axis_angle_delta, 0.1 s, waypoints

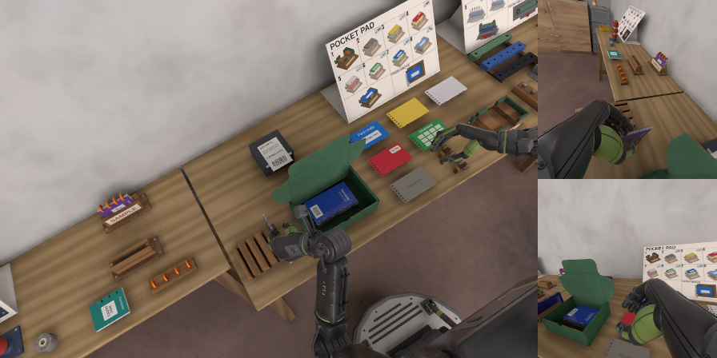R 447 -224 202, 18 74 -65, 97 0 26, 25, tips 15 27 125, 21 67 125, 4 67 125, -12 68 122, -28 69 109. L 516 255 150, 69 -17 -70, -4 -98 20, 15, tips 15 -32 124, 21 -61 125, 4 -61 125, -13 -62 122, -27 -64 109. Base. Camera 187 324 1070, 46 -12 -88, -49 -86 -15

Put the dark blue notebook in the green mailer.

right position: 0.0 0.1 0.1; rotation: -0.79 -0.60 -0.12 0.9; thumb: 0.0 0.0 0.0; index: 0.0 0.0 0.1; middle: 0.0 0.0 0.1; ring: 0.0 0.0 0.0; little: 0.0 0.0 0.0
left position: 0.1 1.9 -0.5; rotation: 0.29 0.10 0.95 0.4; gripper: 1.4; thumb: 0.0 0.0 0.0; middle: 0.0 0.0 0.0
base: 0.0 -0.1 0.0
